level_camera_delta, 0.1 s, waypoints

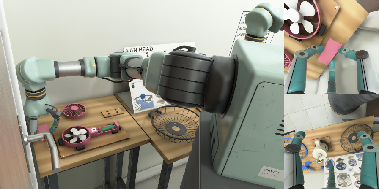R 400 357 760, 0 100 0, -98 0 22, 142, tips 0 -82 147, 71 41 147, -71 41 147. L -300 558 629, 0 100 0, 2 0 -100, 42, tips 0 28 146, 28 -16 146, -25 -13 146. Base. Camera 608, 5 50 86, 99 -10 0

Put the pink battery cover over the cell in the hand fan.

R500500501500500500500 L560471519499453502485t500498500i493504498m503500499 B500500500
